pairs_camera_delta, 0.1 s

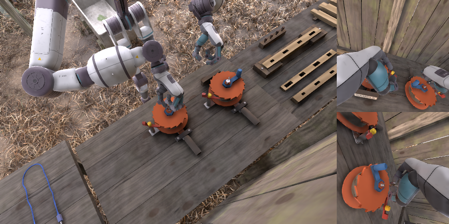R -3 -13 874, -22 83 51, 85 42 -32, 4, tips 25 40 134, 27 73 135, 8 55 79. L 154 -219 883, -36 87 34, -81 -47 35, 12, tips 24 -35 134, 26 -80 135, 9 -54 93. Base. Camera 910, -11 -45 -88

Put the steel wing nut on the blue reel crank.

R: position x=+0 y=+1 z=+18 rotation rx=+0.2 ry=-0.1 rz=+0.3 grip=-3 thumb thumb_x=+0 thumb_y=+3 thumb_z=-2 index index_x=+1 index_y=-4 index_z=-1 middle middle_x=+0 middle_y=+0 middle_z=+0 | L: position x=+0 y=+1 z=+0 thumb thumb_x=+0 thumb_y=+0 thumb_z=+0 index index_x=+0 index_y=+0 index_z=+0 middle middle_x=+0 middle_y=+0 middle_z=+0 | base forward=+0 left=+0 turn_left=+0.0
